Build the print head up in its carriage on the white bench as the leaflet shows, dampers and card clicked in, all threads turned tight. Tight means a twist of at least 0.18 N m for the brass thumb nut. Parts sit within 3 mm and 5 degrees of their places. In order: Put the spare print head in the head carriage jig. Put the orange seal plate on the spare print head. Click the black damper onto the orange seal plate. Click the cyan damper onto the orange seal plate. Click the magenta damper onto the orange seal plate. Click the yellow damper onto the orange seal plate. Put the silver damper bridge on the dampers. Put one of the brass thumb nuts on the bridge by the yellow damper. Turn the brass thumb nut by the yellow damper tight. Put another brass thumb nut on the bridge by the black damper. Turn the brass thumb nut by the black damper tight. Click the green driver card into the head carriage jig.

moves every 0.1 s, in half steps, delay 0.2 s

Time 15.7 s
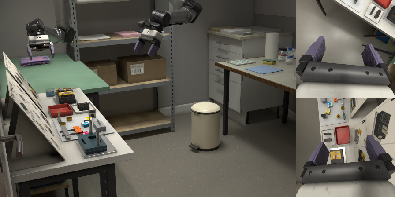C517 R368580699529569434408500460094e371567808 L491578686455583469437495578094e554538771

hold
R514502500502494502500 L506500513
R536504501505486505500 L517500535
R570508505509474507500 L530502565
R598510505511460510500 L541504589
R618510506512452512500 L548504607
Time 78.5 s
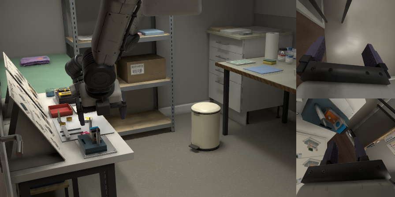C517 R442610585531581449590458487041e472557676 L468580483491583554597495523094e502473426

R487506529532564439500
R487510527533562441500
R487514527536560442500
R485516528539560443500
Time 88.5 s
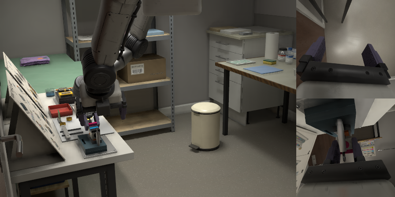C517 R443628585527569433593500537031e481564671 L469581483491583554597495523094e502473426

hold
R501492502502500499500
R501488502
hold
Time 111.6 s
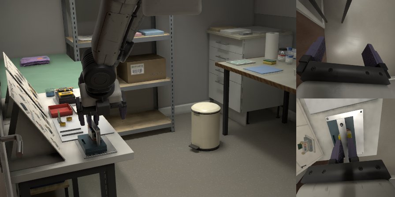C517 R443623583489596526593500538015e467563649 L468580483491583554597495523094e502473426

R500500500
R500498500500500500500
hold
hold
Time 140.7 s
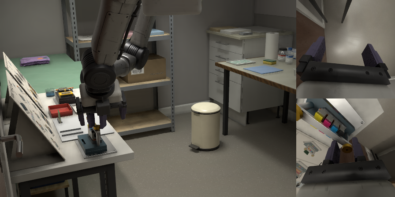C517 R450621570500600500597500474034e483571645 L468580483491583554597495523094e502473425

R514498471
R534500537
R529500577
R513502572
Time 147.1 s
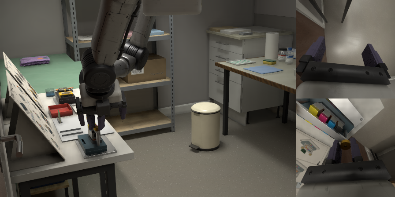C517 R450622566500600500597500474025e482571641 L468580483491583554597495523094e502473425

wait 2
R503502501500524500500
R503502501500548500500e521508489
R502502499502562499500
R502502499502560499500
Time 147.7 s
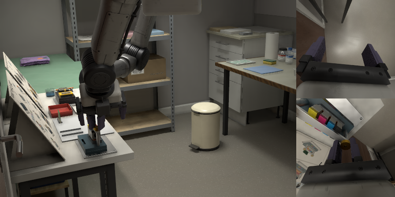C517 R450622567500600500594500465025e483571641 L468580483491583554597495523094e502473425

R503502501500540500500
hold
R503500501499506498500
hold
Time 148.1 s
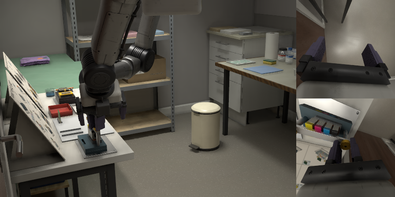C517 R450622567500600500578500438025e489573639 L468580483491583554597495523094e502473426

hold
R502500499500530500500
R502500499500558500500
R502500499500572500500
R502500499499572498500
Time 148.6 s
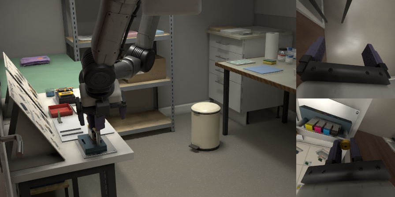C517 R450622567500600500574500432025e490573638 L468580483491583554597495523094e502473425

R502500499499570498500
R502500499500572500500
R501500497500572500500
R499500498498566501510
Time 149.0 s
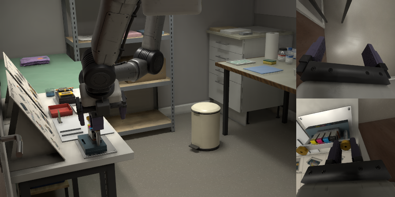C517 R450622567501600500534500406025e498575633 L468580483491583554597495523094e502473426

R499500498498544501508
hold
R499500498500506500500
hold
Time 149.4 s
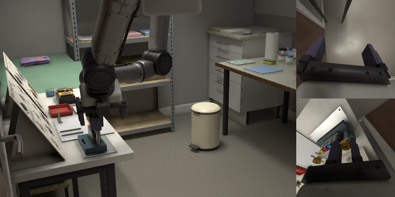C517 R450622567500600500492500400025e506576627 L468580483491583554597495523094e502473425

hold
hold
hold
R499482503
R495462507500494500500
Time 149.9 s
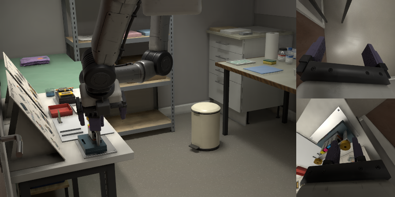C517 R450622566500600500490500401033e506576626 L468580483491583554597495523094e502473425

R482452527502476504500
R465454551506456508500e455498563
R444462581507436519500
R429470600505424524500
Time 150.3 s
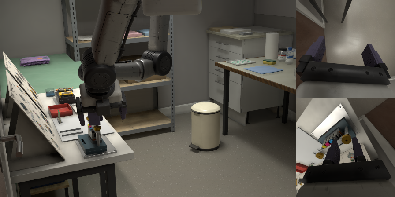C517 R449615568499600500496500400033e504576629 L469580483491583554597495523094e502473425

R423480610504420527500
R419486612504420527503
R422494613509422522500
R423500614512424516500
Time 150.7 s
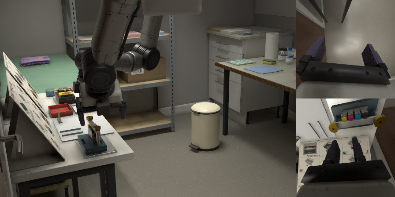C517 R435609587483599500545507411033e492573652 L468580483491583555597495523094e502473425

R426504615520426504500
R426508617529430495500
R427514619538432486500
R429520618544432480500
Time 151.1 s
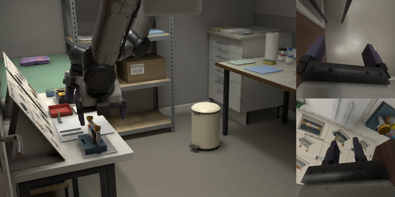C517 R419609611474596496583520448036e482561676 L469580483491583555597495523094e502473425

R430526620548432476500
R434534613546434475500
R443544597538440477500
R455550576527450482500
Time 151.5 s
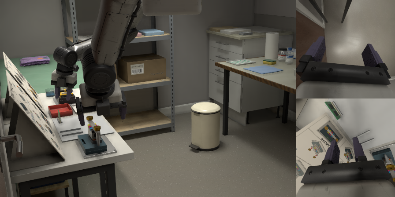C517 R404613635484598515599516500036e468549684 L468580483491583554597495523094e502473425

R473550545515468490500
R487544520
R498526501
R501510497
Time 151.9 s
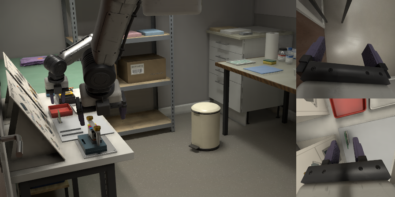C517 R394622652488595530593500536036e460545681 L468580483491583554597495523094e502473425

hold
hold
R501506497500500500485
R501510497500500500483
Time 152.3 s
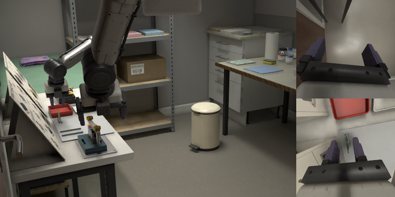C517 R393625652488595530593500537036e460546679 L468580483491583554597495523094e502473425

R501520497
R501528497
R501532497
R501528497
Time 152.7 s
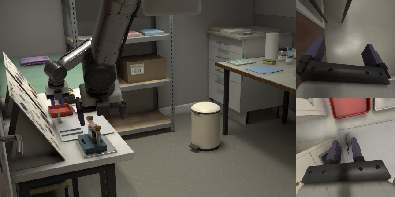C517 R393628652488595530593500537025e460546678 L468580483491583554597495523094e502473425

R501516502
hold
R500500500
R500500500500500500481
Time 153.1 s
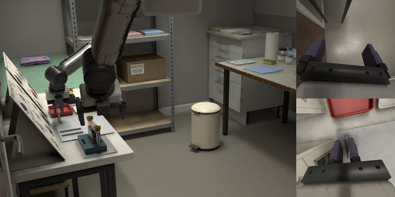C517 R394633651488595530593500537019e459548675 L468580483491583554597495523094e502473425

hold
hold
hold
hold
hold
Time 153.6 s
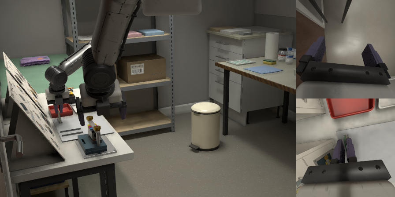C517 R394633651488595530593500537005e460548675 L468580483491583554597495523094e502473425

hold
hold
R499480498
R502458495
R510444479496498502500
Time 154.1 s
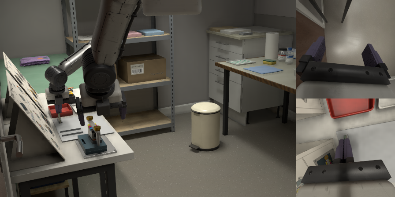C517 R394633651488595530593500537001e460548675 L468580483491583554597495523094e502473425

R523446457493496504500
R538452423482494509500
R547458396470492517500
R555468381465490520500e536514518
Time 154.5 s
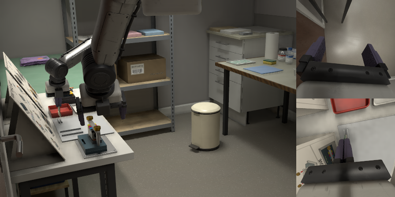C517 R396623647486595528592502538001e461546680 L468580483491583555597495523094e502473425

R559478377467490519500
R559486377477492512500
R563490379
R564496381508502494500
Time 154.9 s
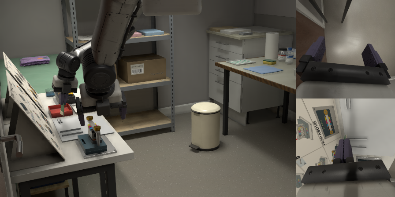C517 R407616624473596506588522542001e468549684 L468580483491583555597495523094e502473425

R565504385524506486500
R566510387533510481500
R565516392535512480500
R555526408528508484500
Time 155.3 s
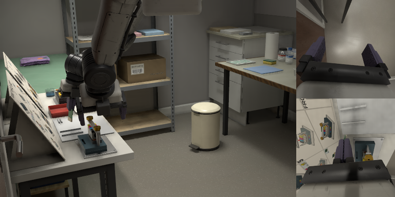C517 R420615600476597509589519542001e467557669 L468580483491583554597495523094e502473426

R542532428517504489500
R526536458509502496500
R514534479
R504522494
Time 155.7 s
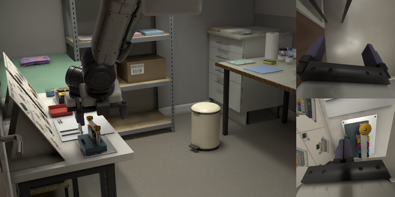C517 R432620581487595529592501538001e465563644 L468580483491583554597495523094e502473425

hold
hold
hold
hold
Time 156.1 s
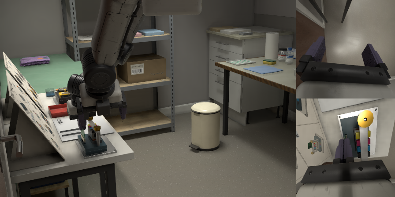C517 R434625578488594530593500538001e467564640 L468580483491583554597495523094e502473426

R498504501499502498500
R498508501
R498510501
R500508500
R500508500
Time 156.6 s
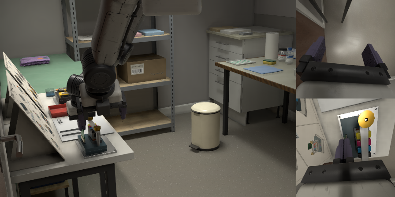C517 R433625579489595530593499537001e467564640 L468580483491583554597495523094e502473425

R500510500
R500510500
R500514500
R500514500
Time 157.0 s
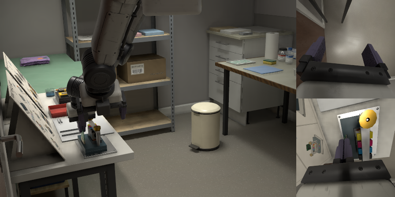C517 R433627579489595530593499537001e467564639 L468580483491583554597495523094e502473425

R500510500
R500508500
R500510500
R500514500
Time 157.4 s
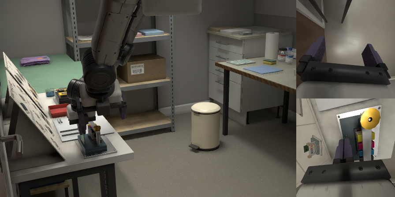C517 R433629579489595530593499537001e467564638 L468580483491583554597495523094e502473425

R500516500
R500498500
hold
hold
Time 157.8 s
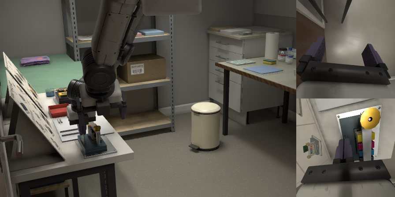C517 R434630579489595530593499537001e467564638 L468580483491583555597495523094e502473425

hold
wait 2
R498494501
R498492501
hold
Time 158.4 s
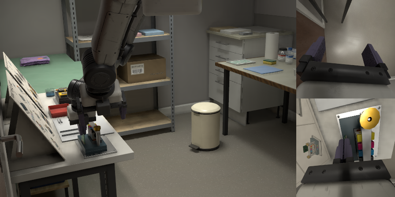C517 R434630579489595530593499537001e467564638 L469580483491583554597495523094e502473426

hold
hold
R498494501
R498496501500500500515
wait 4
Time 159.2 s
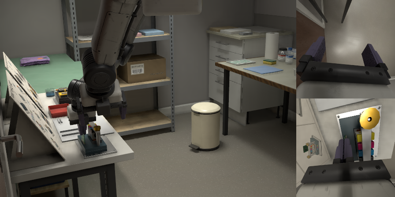C517 R434630579488595530593499537001e467564638 L469580483491583554597495523094e502473425

hold
hold
hold
R502476499
R500448500498498501506
